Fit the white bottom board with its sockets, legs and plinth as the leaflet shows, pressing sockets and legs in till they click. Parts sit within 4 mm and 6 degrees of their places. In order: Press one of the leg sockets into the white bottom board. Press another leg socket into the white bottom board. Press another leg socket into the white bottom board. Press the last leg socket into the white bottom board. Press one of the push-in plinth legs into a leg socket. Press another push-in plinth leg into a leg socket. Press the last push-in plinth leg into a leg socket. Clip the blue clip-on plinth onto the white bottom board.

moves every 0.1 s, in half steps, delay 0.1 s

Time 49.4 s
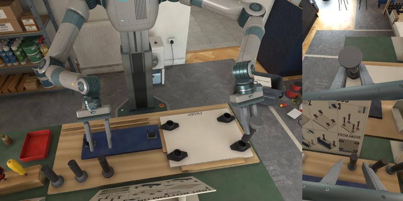C547 R440682351510578438401501485063e370647447 L602681366518578440405499469030e617606484

hold
hold
L499500502
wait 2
R500502500 L498502503
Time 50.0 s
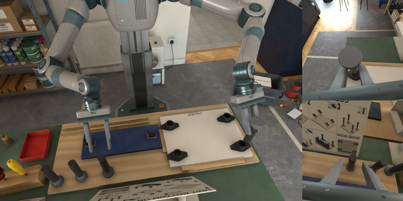C547 R440682351510578438401500485063e370647447 L603681366519578440405500469030e617607484

R500506497 L496506505
R501518488502500501500 L496518509
R504532478 L496532512
R506544467 L495542514
R507550463 L495546514
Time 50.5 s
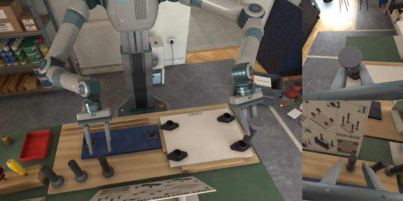C547 R440685349509578438401500485063e372647447 L602684367519578440405500469030e617608484

R505544466 L495544511e494516495
R502534477 L495540506e494510495
R501520488 L498538503e491512491
R499510494500500500460 L498540503
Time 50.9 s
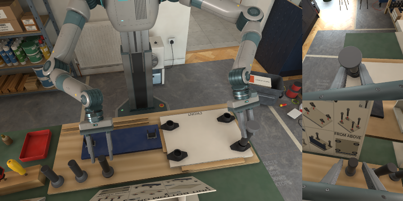C547 R442692343509578439401500485063e376648445 L602691368519578440405500469030e617611484

R498504499500500500460 L499542502
R500502500500500500460 L500546500
R499502502500500500469 L499538502
L499532502
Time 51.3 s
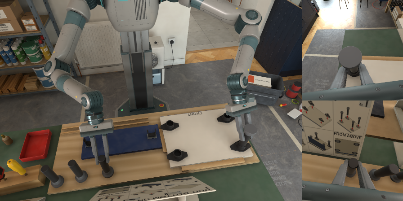C547 R442693342509578439401500485030e377648445 L602698369519578440405500469030e615614483

L499532502
L500530500
L500518500
L499508502
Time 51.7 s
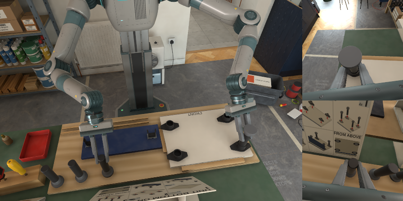C547 R441693343509578439401500485030e377648445 L602698369520577439405500469030e615615483

L499502502
L499496502
L499494502
hold
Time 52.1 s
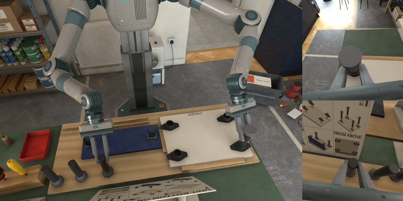C547 R441693342509579439401500485030e377648445 L602698369520577439405500469030e615614483

hold
hold
R499498502 L497494500502502501540
R499492502 L497494500502502501540
